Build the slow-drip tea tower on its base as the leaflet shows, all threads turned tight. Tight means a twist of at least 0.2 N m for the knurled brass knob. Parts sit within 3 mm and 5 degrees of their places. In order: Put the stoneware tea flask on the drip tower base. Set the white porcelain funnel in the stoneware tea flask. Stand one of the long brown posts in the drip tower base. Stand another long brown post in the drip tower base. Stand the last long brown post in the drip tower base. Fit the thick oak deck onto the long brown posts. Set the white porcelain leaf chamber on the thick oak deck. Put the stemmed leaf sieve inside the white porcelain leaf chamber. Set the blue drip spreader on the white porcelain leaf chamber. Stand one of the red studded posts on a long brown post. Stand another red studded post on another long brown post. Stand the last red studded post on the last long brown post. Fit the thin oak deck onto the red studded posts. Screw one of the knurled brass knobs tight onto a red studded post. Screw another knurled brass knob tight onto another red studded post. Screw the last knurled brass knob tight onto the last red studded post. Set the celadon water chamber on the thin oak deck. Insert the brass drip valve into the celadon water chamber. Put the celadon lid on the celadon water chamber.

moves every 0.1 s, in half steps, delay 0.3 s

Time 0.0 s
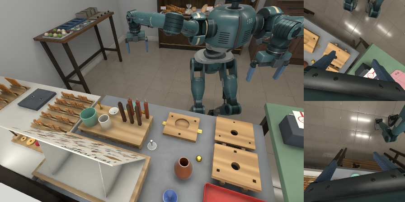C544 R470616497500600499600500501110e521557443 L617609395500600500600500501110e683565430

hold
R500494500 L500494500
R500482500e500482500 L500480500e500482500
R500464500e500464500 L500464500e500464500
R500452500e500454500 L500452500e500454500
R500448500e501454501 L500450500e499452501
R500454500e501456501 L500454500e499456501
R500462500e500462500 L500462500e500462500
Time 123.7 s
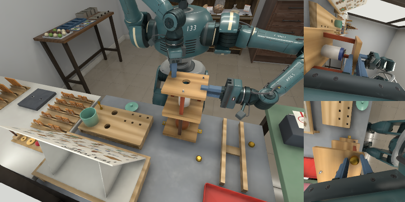C544 R517595397500600500496500600035e468503439 L541596370406500534500400501012e651575393

R500500500500382500500
R500500500500380500500
R500500500500380500500
R500500500500380500500
R500500500500380500500
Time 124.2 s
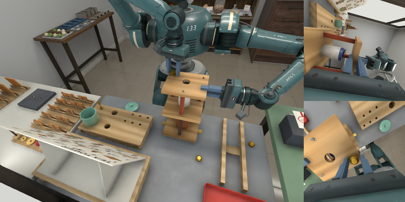C544 R517594397499600500414499552035e457511431 L541596370406500534500400501012e651575393

R500500500500382500500e479540473
R500502500500382500500
R500500500500380500500
R500500500500380500500e486540474
R500500500500380500500
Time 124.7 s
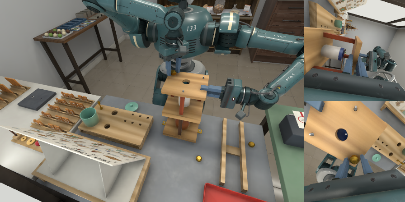C544 R517594397499600500415500447035e448523422 L541596370406500534500400501012e651575393

R501500501501380501500
R501502501501380501500e493538479
R501502499500380500500
R500500500500380500500
R500500500500380500500e496534484
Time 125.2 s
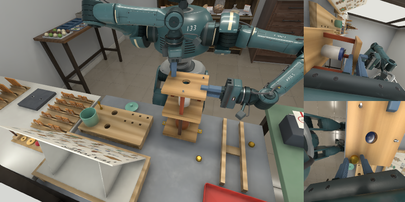C544 R517594397499600500509500400035e444534415 L541596370406500534500400501012e651575393

R500500500500380500500
R501500501501380501500
R500500500501380501500
R500500500500380500500e502530487
R500500500500380500500
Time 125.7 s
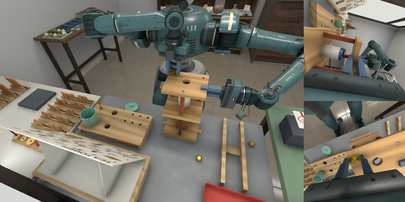C544 R517594397500600500593500463035e443543410 L541596370406500534500400501012e651575393

R500500500500380500500
R500502500500380500500
R500500500500408500479
R500500500500454500500
hold
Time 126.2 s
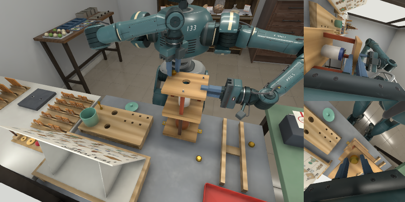C544 R517594397500600500575500567035e444553406 L541596370406500534500400501012e651575393

hold
hold
hold
R500500500500526500500
R500500500500572500500e497474508
R500502500500608500500
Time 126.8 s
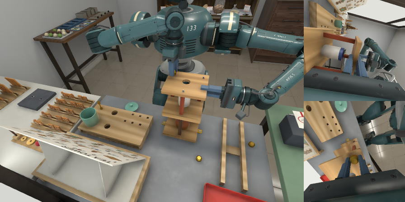C544 R517594396500600500550500586025e444556405 L541596370406500534500400501012e651575393

R500502500500618500500
R500502500501620501500
R500502500500620500500e500464514
R499502501500620500500
R499502501500620500500
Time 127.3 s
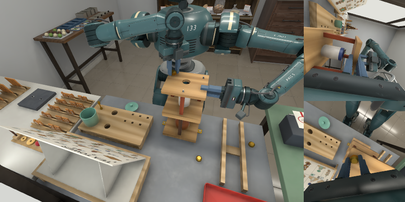C544 R517594396500600500597500526025e444551407 L541596370406500534500400501012e651575393

R500502500500620500500e501464516
R500502500500620500500
R500502500500620500500
R500502500500620500500e505462520
R500502500500620500500
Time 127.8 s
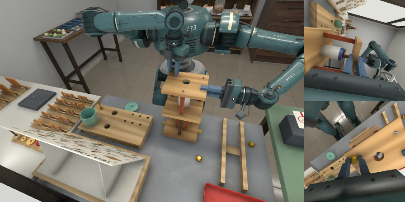C544 R517594396499600500566500425025e444541411 L541596370406500534500400501012e651575393

R500502500500620500500
R500502500500620500500e512458524
R500502500500620500500
R500502500500620500500
R500502500500620500500
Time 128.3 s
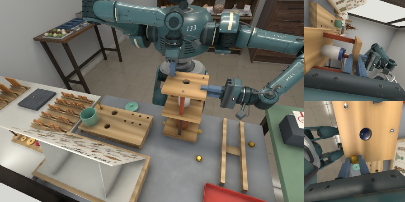C544 R517594397499600500463500407025e445532416 L541596370406500534500400501012e651575393

R500502500500620500500e523454530
R500502500499620501500
R500502500499620501500
R500502500500620500500
R500502500500620500500
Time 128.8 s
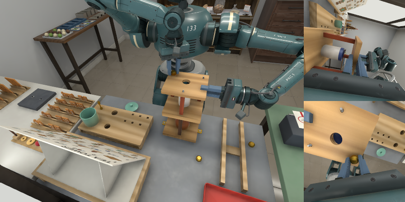C544 R517594397500600501400500491025e450520423 L541596370406500534500400501012e651575393

R500502500499620501500e543458539
R500502500500620500500
R499502499500620500500
R499500499500592500500
R500500500500546500500
